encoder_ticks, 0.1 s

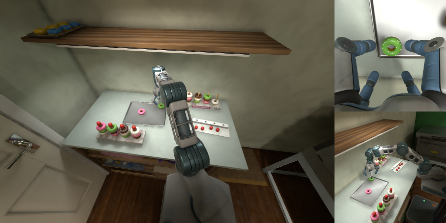R joints -38 12 47 61 9 66 -30, 676 314 93, 13 -1 -99, 66 75 8, 83, tips 0 -51 157, 51 0 157, 0 51 158, -51 0 157. Torso joints 588. Base. Camera 18 174 707, 66 9 -75, 14 -99 0
1610,2185,2578,2741,2149,2795,1706,83,0,-51,157,51,0,157,0,51,158,-51,0,157,588,0,0,2048

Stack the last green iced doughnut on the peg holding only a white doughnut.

1611,2180,2585,2727,2148,2797,1709,84,0,-51,157,51,0,157,0,51,157,-51,0,157,588,0,0,2048
